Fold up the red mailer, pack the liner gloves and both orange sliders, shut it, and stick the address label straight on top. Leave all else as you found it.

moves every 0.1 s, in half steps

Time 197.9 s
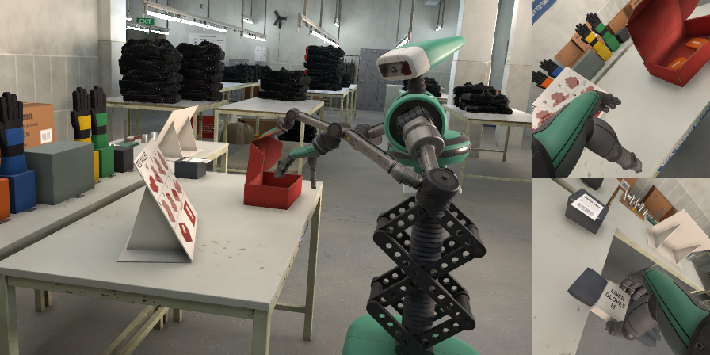C512 R507605862500600500408500539054t516511624i521580625m504579625r487579621l473582609e608574828 L528590665485599509584517449096t515512623i521394624m504394625r487393622l472396602e620579606

hold
R500498500
hold
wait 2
Rt499518498i499491499m501492498r500498500
hold
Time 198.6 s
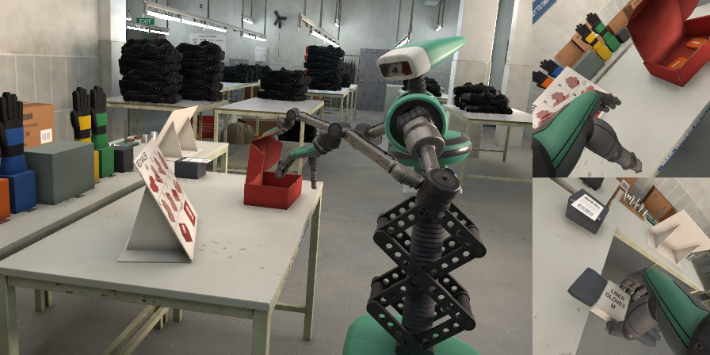C512 R507605861500600500408500539054t516511624i520580625m504579625r487579621l473582609e608574828 L529590665485598509584517449096t515512623i521394624m504394625r487393622l472396602e621579606

hold
hold
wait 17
R533480476499498502500
R568462452501496503500
R587454441501496503500
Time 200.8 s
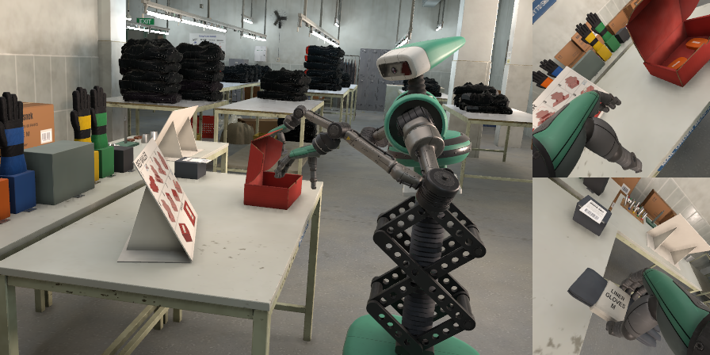C512 R516600855498600501408498538054t516511624i520580625m504579625r487579621l473582609e616578830 L529590665485599509584517449096t515512623i521394624m504394625r487393622l472396602e620579606

R585454440501494503500
R582456441501494503500
R582456441499494502500
R584456442499494502500
R581458438499494502500
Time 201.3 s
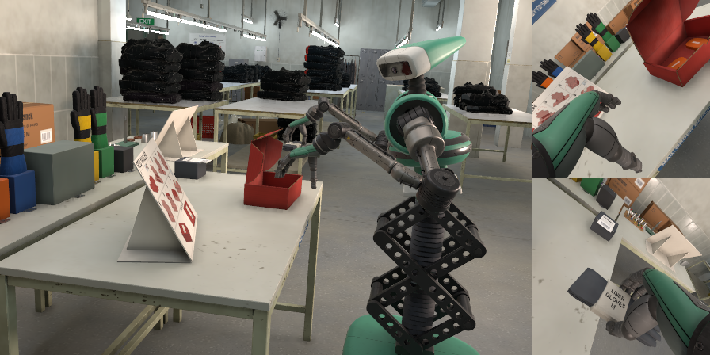C512 R538588840494600502406494534054t516511624i520580625m504579625r487579621l473582609e636581836 L529590665485599509584517449096t515512623i521394624m504394625r487393622l472396602e621579606

R558472421499494502500
R534490403500494500500
R511504395500494500500
R497512393499496502500
R493514391499496502500
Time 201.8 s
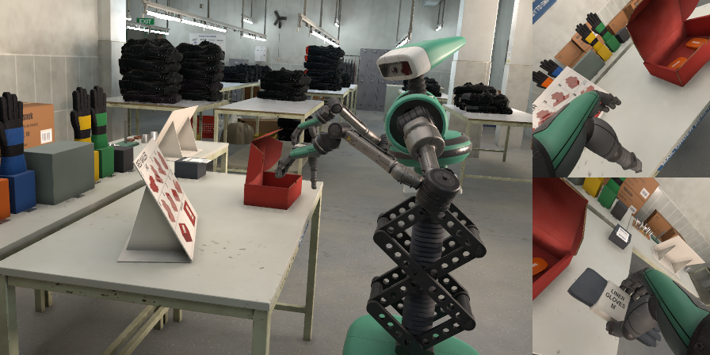C512 R543587814492600502405492529054t516511624i520580625m504579625r487579621l473582609e639585834 L529590665485599509584517449096t515512623i521394624m504394625r487393622l472396602e621579606

R493516391499496502500
R492516393499496502500
R492516393499494502500
R492516393499494502500
R492516393501496503500
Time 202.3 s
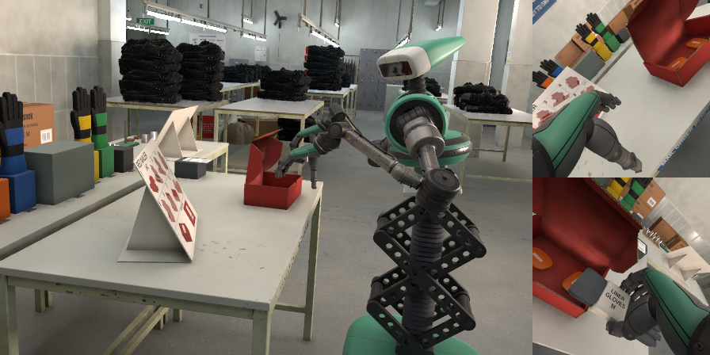C512 R541592785490599502404490525054t516511624i520580625m504579625r487579621l473582609e626591825 L529590665485599509584517449096t515512623i521394624m504394625r487393622l472396602e621579606

R492514393501496503500
R492514393499496502500
R492516393499496502500
R494516394500496504500
R493514400
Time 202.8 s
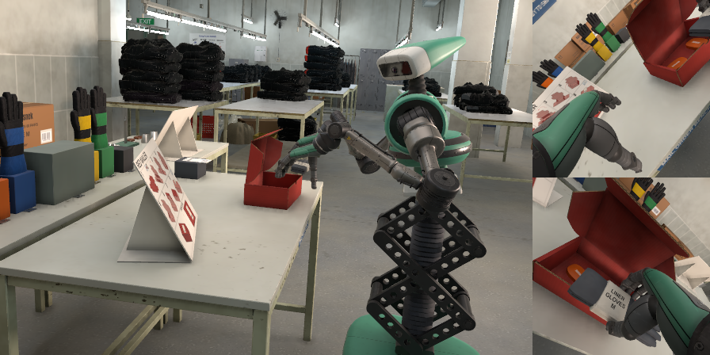C512 R539596759488599503403487522054t516511624i520580625m504579625r487579621l473582609e613596810 L529590665485599509584517449096t515512623i521394624m504394625r487393622l472396602e621579606

R490512412499498502500e459502446
R474512437499498497500
R453514468498498495500
R433514498497500492500
R419516518496500489500
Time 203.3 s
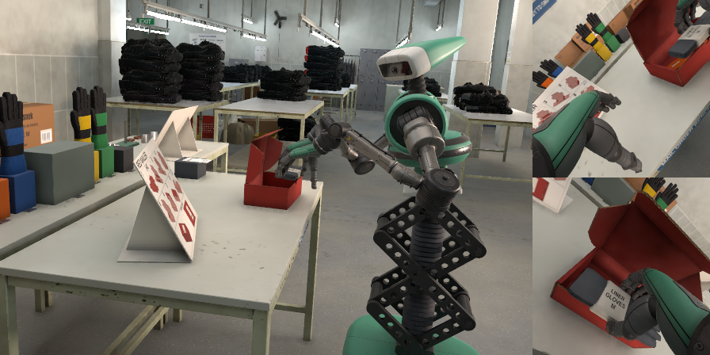C512 R527600746492600502403492522054t516511624i520580625m504579625r487579621l473582609e603595799 L529589665485598509584517449096t515512623i521394624m504394625r487393622l472396602e620579606

R420526525496500489500e469468505
R432540524498500490500e475468515
R446560521497500492500e492488507
R460574515498500495500e505506498
R481564509
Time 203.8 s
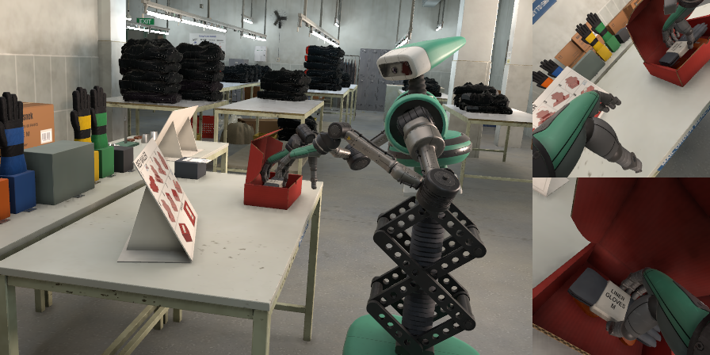C512 R513612750500600500402500522054t516511624i520580625m504579625r487579621l473582609e599590799 L529590665485599509584517449096t515512623i521394624m504394625r487393622l472396602e621579606

R494546504
R500536504
R501532503
R502520501
hold
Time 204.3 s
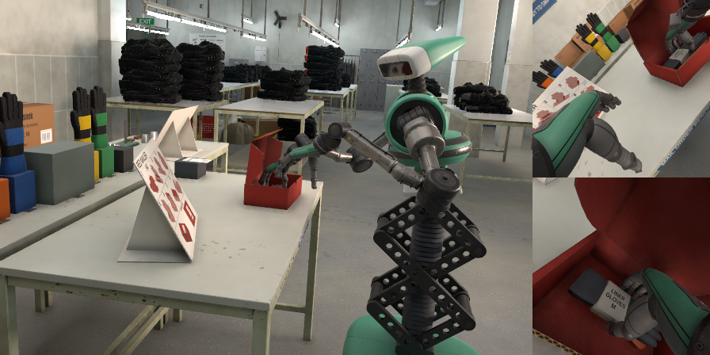C512 R513621751500600500402500522054t516511624i520580625m504579625r487579621l473582609e601593799 L529589665485598509584517449096t515512623i521394624m504394625r487393622l472396602e621579606

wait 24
Rt500519498i501491500m499492498r501498500
hold
hold
hold
hold
hold
hold
hold
hold
hold
hold
hold
hold
hold
hold
hold
hold
hold
hold
hold
hold
Rt501519498i500491499m501492498r500498500
hold
hold
hold
R500506500t501517498i500492499m500493498 L491490472509512504500t500495501i500503501m500502500r500501500l500501500
Rt500508500i500496500m500497500r500499500 L484482444518522508500t500488501i500511501m500508500r500507500l501505503
Rt499500500i500501500m500501500r500501500 L481478432522526510500t500484501i500516501m500513500r500512500l501508504
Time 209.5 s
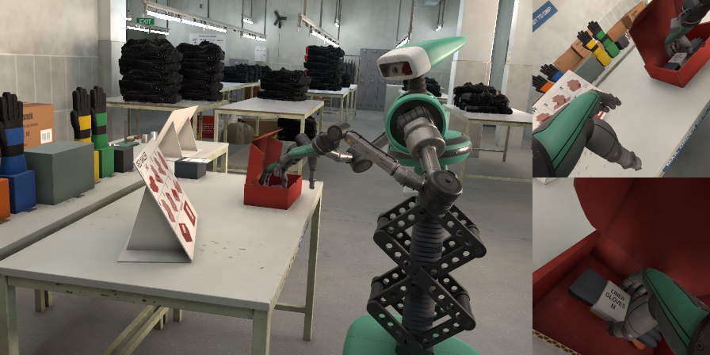C512 R512621751500600500402500522054t516510624i521580626m504579625r488579622l473582609e601593799 L527588660483597516580523444095t515507624i521398625m504396625r487395622l472398603e623582607

R500502500t500499500l500501500 L478476433522528510500t500486500i500513500m500513500
R502476501t500499500i500502500m500502500r500502500l500502500 L477476435524528511500t500489500i500511500m500513500r500510499l500506503
R503448499t500498500i500502500m500502500r500503500l500503500 L478476443524528511500i500506500m500506500r500511500l500507503
R511432496t500496500i500504500m500504500r500505500l500505500 L474480486522528510500m500505500l500508503
R520434494501500503500t500492500i500510500m500510500r500511500l500506499 L468484536522528510500t500497500m499500500r500506500l500507502
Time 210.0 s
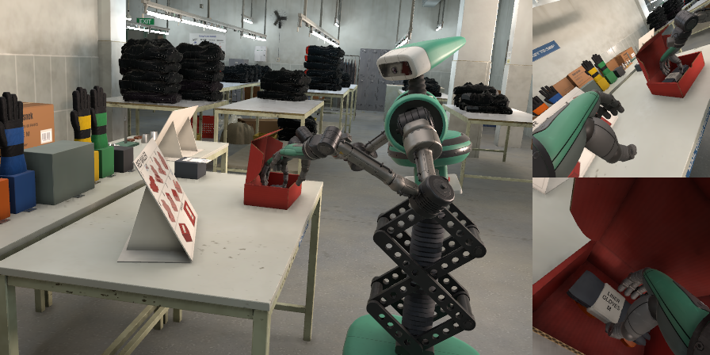C512 R513613750500600500402500522060t516507624i521583626m504582625r488583622l473586610e599591799 L521581647482589541560543433063t515491624i521415625m504412625r487413622l472409609e617585609

R525438494502500505500t500491500i500512500m500512501r500512500l500507498 L465486567522526510500t500492500i500503500m500502500
R531442495502500505500t499494500l500506498e493490510 L462486577522526510500t499500500i500501500m499500500
R555458486501500507500e509502515 L463486580522526510500m500503500
R580474475502500510500i500501500e524516515 L463486580522526510500t500504500i500499500
R595482471503500512500l500502500 L463484580522526510500t500502500
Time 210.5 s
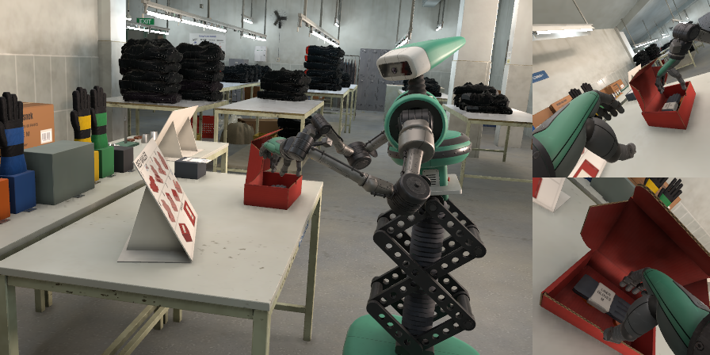C512 R523600748493600501403493522081t515499624i521595626m504594626r488594622l473594607e601591802 L512578665487579560541560431059t515490624i521417625m504414625r487415622l472413609e600585612

R591478474502498514500 L463486580524528511500
R563454483498488514500 L462488582524528511500
R533426491492478516500l500501500 L461488581522526510500
R519412498489472519500 L461488581522526510500
R516408499489470519500e502482529 L461488581524526511500
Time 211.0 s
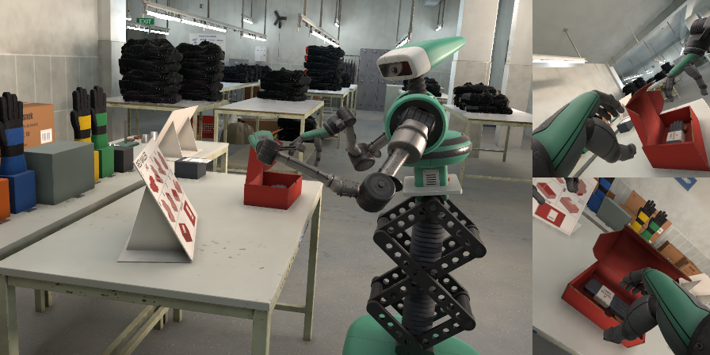C512 R540585742476597495403477509081t515499624i521595626m504594626r488594622l473595607e605592806 L501573689500562578515578439060t515490624i521416625m504415625r487415622l472413609e580588627

R516408499489470519500e499480526 L462486582523526513500
R516408499488470521500e497484521 L462486582521526512500
R516410499488472521500e497488516 L461488581522526510500
R514408498489472519500 L463488575520524509500
R512408497489470519500 L478490547513514506500
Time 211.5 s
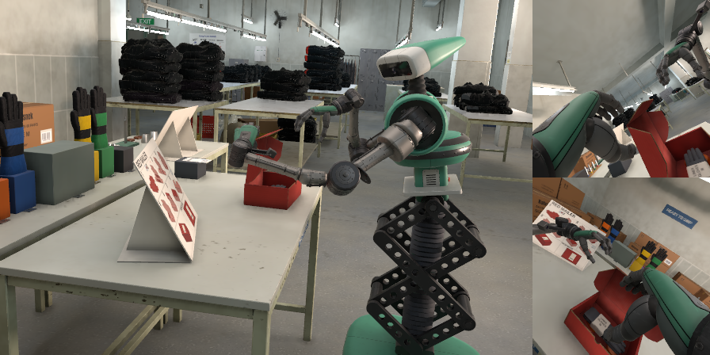C512 R543560741463590478410459487081t515499624i521595626m504594626r488594622l473595607e604588811 L491569711515545588494589455060t515490624i521416625m504415625r487415622l472413609e560582651

R512408497488470521500 L492496516
R517408497488472521500 L500500500500500500500
R515416500488472521500 L502500496
R500446520489472519500
R483482543489472519500
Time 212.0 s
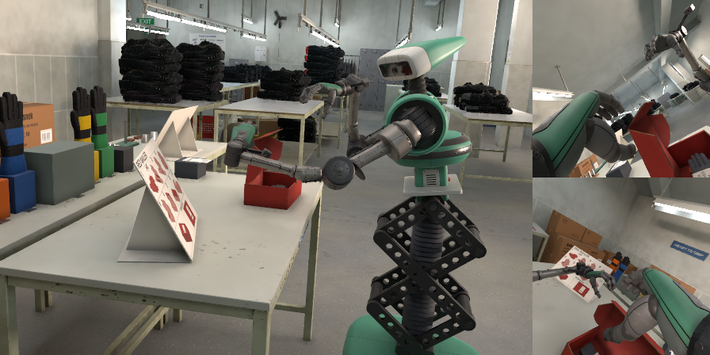C512 R545538742455579458425441470081t515499624i521595626m504594626r488594622l473596607e603585813 L491569713517544588492590457060t515490624i521416625m504415625r487415622l472413609e558580653

R470516565489474519500
R461540581490476517500
R455552587490476517500 L500498500
R453552588490476517500e553536491
R452552586490476517500
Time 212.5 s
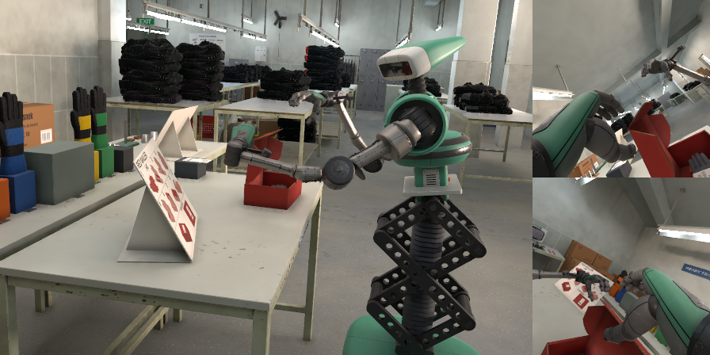C512 R535547762455566440444427461081t515499624i521595626m504594626r488594622l473596607e621596816 L491569713517544588492590457060t515490624i521416625m504415625r487415622l472413609e558580653

R453552584490474517500
R454552585492474518500
R454550585492476518500
R452552586492476518500
R453552584492476518500
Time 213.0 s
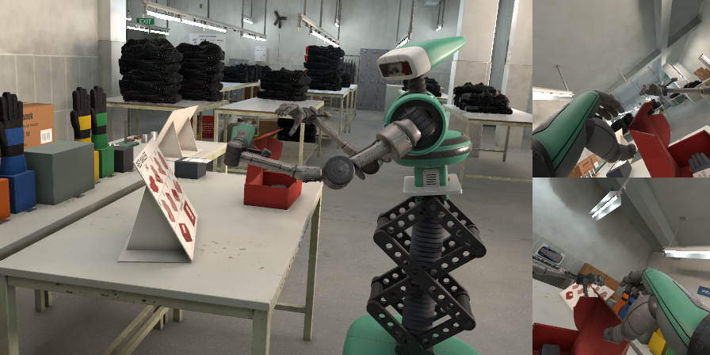C512 R524559782460554426465416458081t515499624i521595626m504594626r488594622l473596607e616596812 L491569713517544588492590457060t515490624i521416625m504415625r487415622l472413609e558580653

R456546577492478516500
R458544571493480515500
R471532553495484511500
R486516525
hold
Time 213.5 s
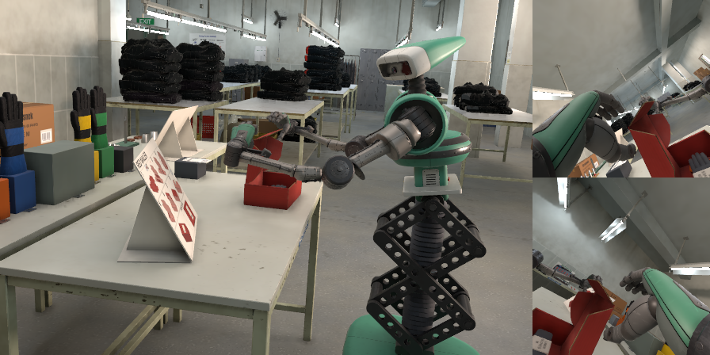C512 R515569799469543415485410460081t515499624i521595626m504594626r488594622l473596607e602584813 L490569713517544588492590457060t515490624i521416625m504415625r487415622l472413609e558580653

hold
R502500501
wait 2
R502500501
R502500501
hold
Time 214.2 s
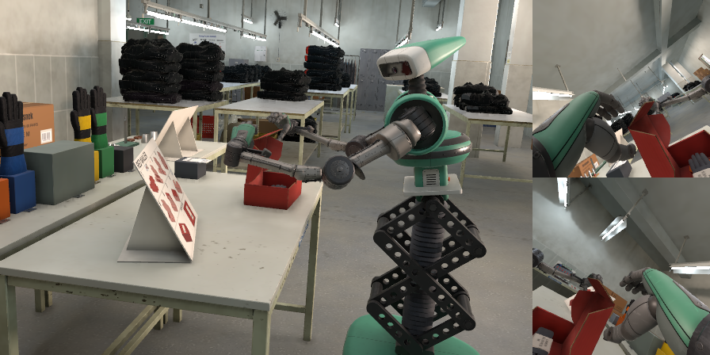C512 R515569799468544416484410459081t515499624i521595626m504594626r488594622l473596607e602584814 L491569713517544588492590457060t515490624i521416625m504415625r487415622l472413609e558580653

R500500500
hold
R499500497t500503500i500499500m500498500r500498500 L503500503
R495500482t500508500i500493500m500492500r500492500l500495502 L509502524
R491502467t500510500i500490500m500490500r500495500l500492502 L514506546500498500500
R489504462500498500500t500505500i500499500m500499499r500496500l500495502 L516508556
R487506461t501519499i500492500m500496499r500496500l500496501 L515506553500498500500
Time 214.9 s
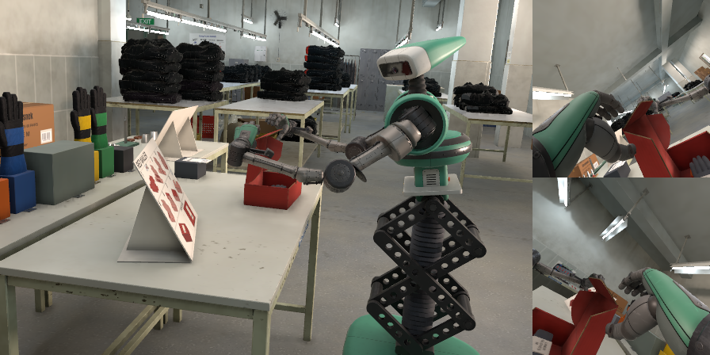C512 R513570794469544416484410459064t515507624i521587626m504586626r488589622l473589609e602586811 L493570721516544588492590457060t515490624i521416625m504415625r487415622l472413609e560583656

R488506459t500502500i500498500m500498500 L511502534
R491504463500498500500i500498499 L505502513
R494500475i500500499 L503510508
R498502490t500496500 L504520515
R497512492i500499500 L504526520
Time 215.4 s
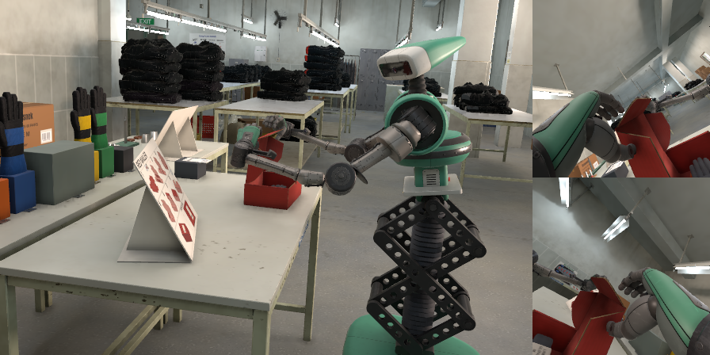C512 R511571786470544415485410459060t515509624i521585625m504584626r488585622l473587609e601587808 L495572727516544589492590457060t515491624i521416625m504415625r487415622l472413609e561586658

R495520487 L509524519
R496524480 L522518510
R498524479 L537514501e528530478
R514518480 L543514498e533532471
R529514480 L543514498
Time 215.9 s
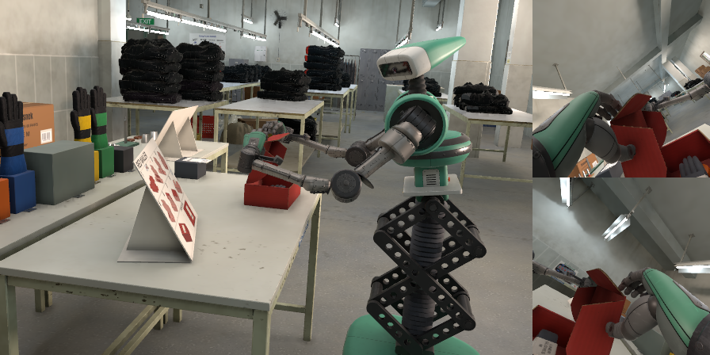C512 R511577782470544416485410458061t515508624i521584625m504584626r488585622l473587609e602590806 L501577729515544588492590457061t514491624i521415625m504415625r487415622l472413609e567592655

R538512480t500501500 L544514496t502499500i500502500
R540512481 L542516495
R541514482t502502500 L540520494
R541516483 L540522494t502498501
R538520484t503503500 L537526491t502498501i499503501
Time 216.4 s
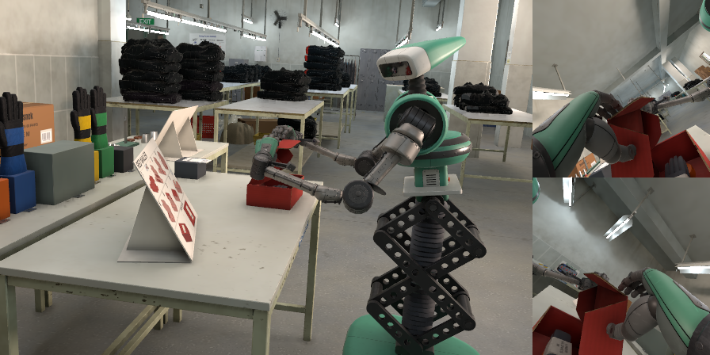C512 R521580778469544416485410458062t513507624i521584625m504584626r488585622l473587609e612599803 L512581727515544589493590457062t515492624i521415625m504415625r487415622l472413609e576598650

R537520486t503504500 L532526488
R535522490 L529528489t501498500r500502500l500502500
R532524493t503504500 L527528488t500493500i500505500m500504500r500505500l500505500
R530526496 L526530486
R529526498t502503501 L522530486t499494500
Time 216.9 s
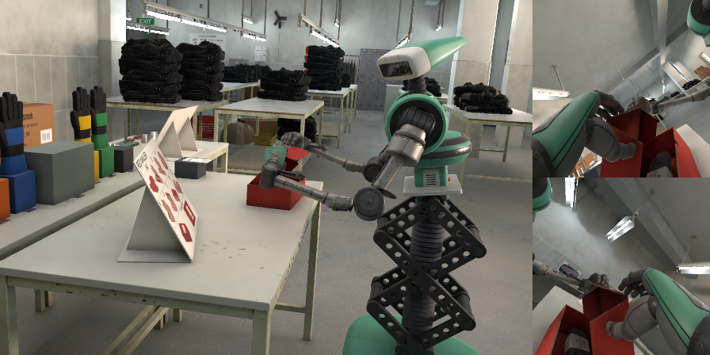C512 R530587775470544416485410459060t516509624i521584625m504584626r488585622l473587609e621605801 L519588724515543589492590457059t515488625i521416626m504413625r487419622l472417610e584603647

R529526500 L513520491t500497499
R524526500t500502501e528508502 Lm500504500
R515518500t500501500 Lt501497500i500504500m500505500l500501500
Lt501496500i500504500m500506500r500503500l500503500
Rt500499500 Li500504499
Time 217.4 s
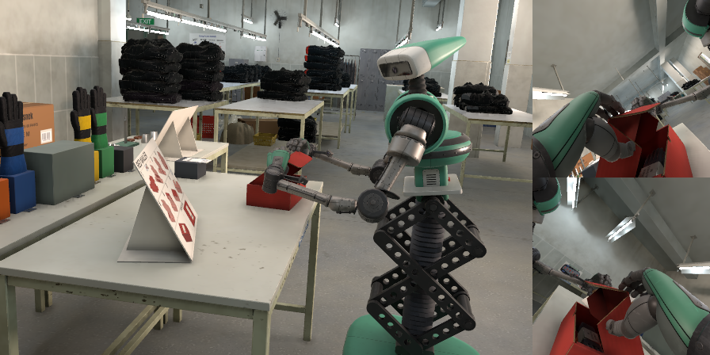C512 R536591775470544415485410459058t516512625i521586625m504584626r488585622l473587609e627607801 L521591723516544589492590457055t515486624i521418626m504415625r487420622l472419609e586603646

Rt499499500 Lt500496499i500504499r500504500l500503500
Rt499499500i500497501 Lt500497500
Rt499499500 Lt499499500i500502500
R498500499i500497500 Lt499500500i499501500
Rt499498500 Lt499501500
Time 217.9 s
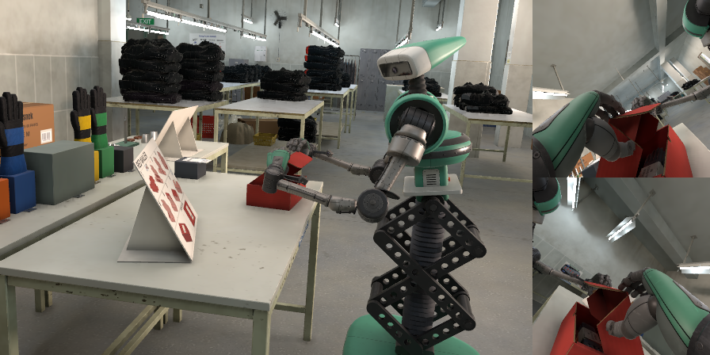C512 R536591776470544415485410459059t516510625i521585626m504584626r488585622l473587609e627607801 L521591723516544589492590457052t515485624i522420625m504417626r487424622l472422609e586603646

R496500498t499499499i499497499 Li499500500
hold
R498500499
hold
L500492491t500501500m500501500
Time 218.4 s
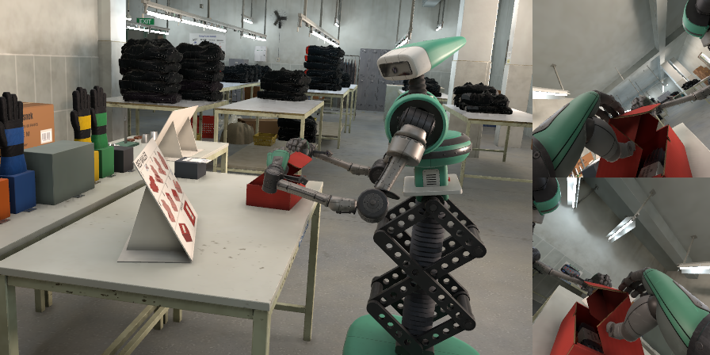C512 R535591775470544415485410459060t515509624i521584625m504584626r488585622l473587609e627607801 L521590723516544589492590457053t515486624i521419625m504418626r487424622l472422609e586603646

L496476474500502500500
L495462463500504500500
Rt500500501 L495458458500504500500t500502500i500498500m500499500r500492500l500494500e487482476
Ri500498501 L498460471496496500500t500503500i500496500m500497500r500491500l500491500e501486470
L504462491491480500500e521494464
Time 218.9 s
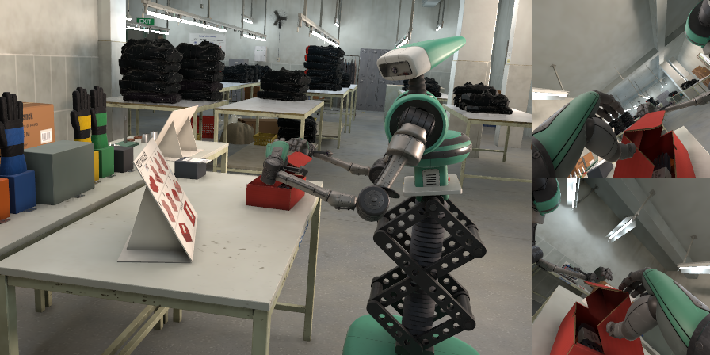C512 R535591775470544415485410459060t515509625i521585625m504584626r488585622l473587609e627607801 L520581715514546588493589455057t515489624i521417625m504417626r487417622l472415610e584600640

L510464507486470498500
L511466509486466498500
R501500498i500499500m500499500r500498500l500498500 L510466511486464498500
Rt501506500i500498500m500498500r500495500l500495500 L510466511484464497500
Rt501507500 L510466511483466499500
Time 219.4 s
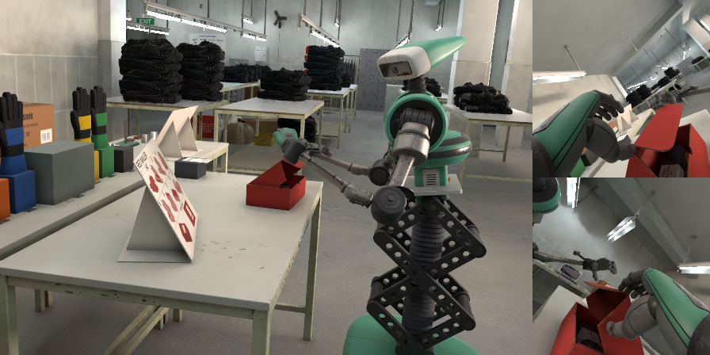C512 R535591775470544415485410459059t515510625i521585626m504583626r488582622l473584609e627607801 L522573717489559580512581442059t515490624i521416625m504416626r487416622l472413609e593598629

Rm500498499l499497500 L510466511485466500500
Rt501506499i500496499m500498499r500497500l499498500 L511468514486464498500
Rt500505499i500495499m500497499l500497500 L512474521485464495500
Rm500497500r500497500 L514486533485466493500e480446462
Rm500497500r500497500l500497500 L516500547488468492500e473490505
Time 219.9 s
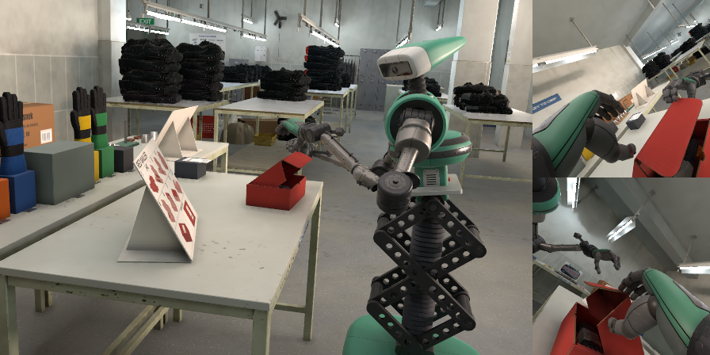C512 R535591775470544415485410459051t515516624i521584625m504581625r488578622l473580609e627607801 L525567723468570564533571438059t515490624i521416625m504416626r487416622l472413609e593585615

Rt500500501i500497500 L511508558490468489500e467540553
Rt500499500 L502512563489466486500
Ri500498500m500499500 L499512564488464488500
Rt500499500 L506510564486464487500
Rt500499500 L515510562486466487500
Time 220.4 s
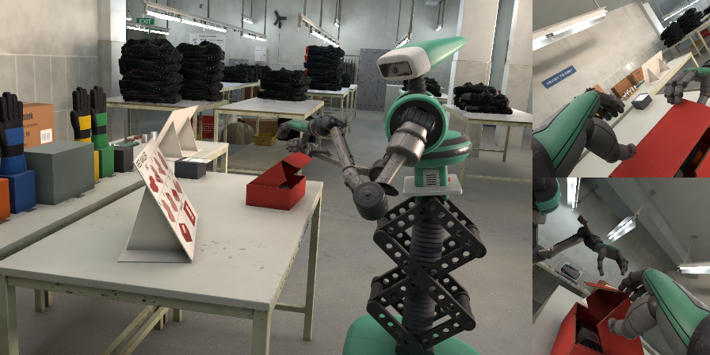C512 R535591775470544415485410459052t515515624i521583625m504580625r488576622l472578609e627607801 L526571739461581544560559445059t515490624i521416625m504416626r487416622l472413609e582597637

L522510557488466488500
Rt500499500 L524510553488466488500
L519510555486466487500
L514512559486466487500
L514512561486466487500e465474605
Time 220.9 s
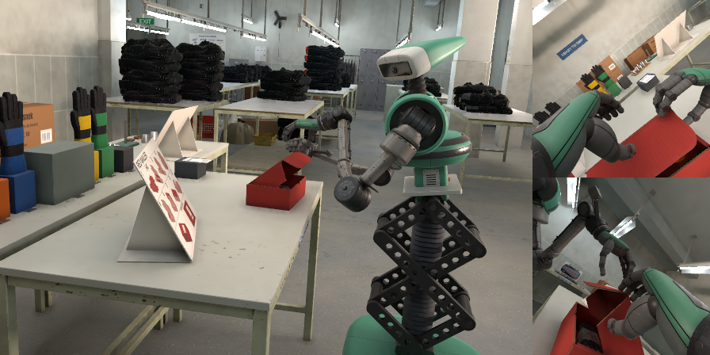C512 R535591775470544415485410459053t515514624i521584625m504580625r488576622l472578609e627607801 L532574754461589522581545462059t515490624i521416625m504416626r487416622l472413609e574600667

Rt500499500 L510516551488472488500e466466574
L500524524492486490500e483482532
L493534506493496490500e501500503
L494538499495500491500
R508492510500502500500 L493536501499500493500
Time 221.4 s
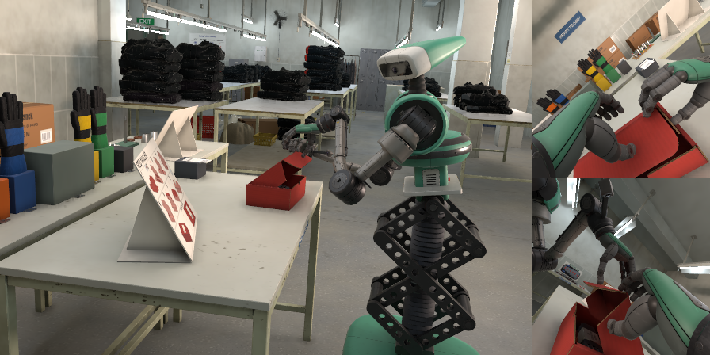C512 R536591775470544415485410459053t515513624i521583625m504580625r488576622l472578609e627607801 L532582758467594512588535467059t515490624i521416625m504416626r487416622l472413609e570596676

R525478531500506500500 L495538502
R519476550505508498500t500498500i500500501m500503500r500507500l500506500 L492538503
R480494559519510493500t500496500i500503500m500505500r500509500l500509500 L489536504
R442510564528512487500 L486530502t501501500
R426518565532514484500
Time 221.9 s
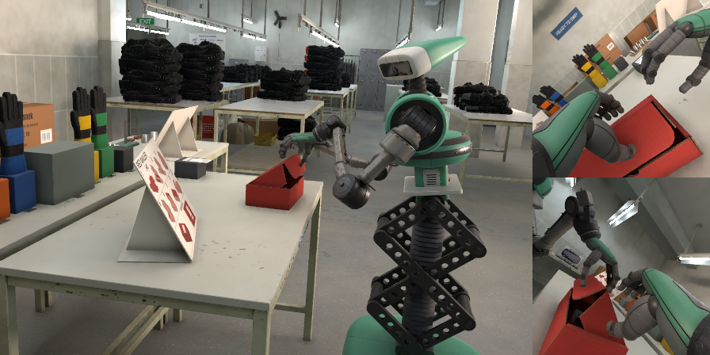C512 R533590788466555424477417450058t515510624i521584625m504584625r488584622l472586609e625603809 L530590759468594512588534467060t515491624i521416625m504416626r487416622l472413609e573599673

R427520563532514484500 L496506500t501500500
R430518562534514485500 L500500500
R434522547534514485500
R442532515533514482500
R447542487531516481500
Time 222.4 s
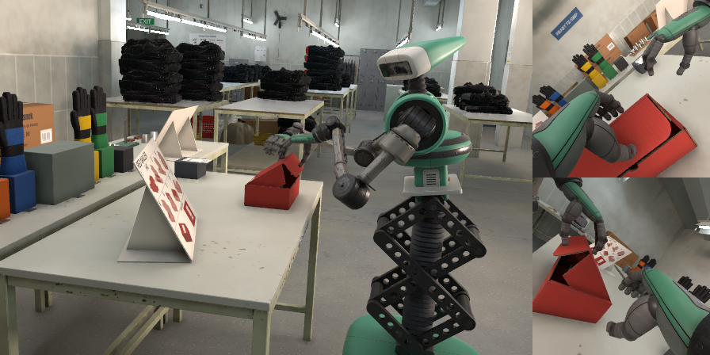C512 R514599802470581450456442431060t515509624i521585625m504584625r488585622l472587609e612590817 L529591759468594512588534467061t515491624i521416625m504416626r487416622l472413609e573599673

R452546471531514481500
R453548463531514481500
R453548463531514481500 Lt500499501
R462546463525510483500
R480542458
